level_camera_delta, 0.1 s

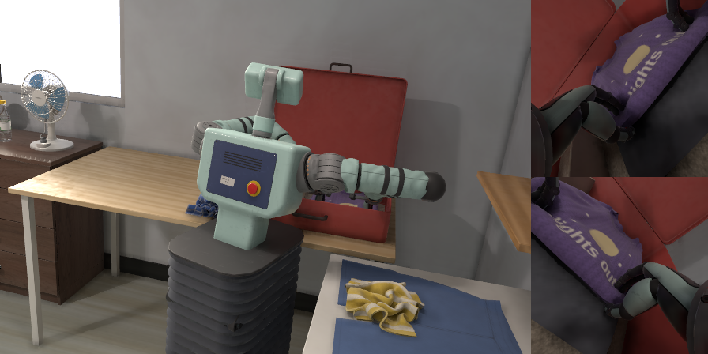R 452 705 1754, 2 100 9, 24 -9 97, 31, tips 13 19 104, 18 63 105, 3 63 105. L 266 706 1807, 3 100 9, -41 10 -91, 33, tips 13 -18 104, 18 -63 105, 3 -64 105. Base. Camera 748, 2 31 95, 100 -8 0

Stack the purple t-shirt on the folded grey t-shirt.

R500506498499500500483t501516496i500489498m500495499 L499504498499500501489t501491499i500507499m500503500 B500500500
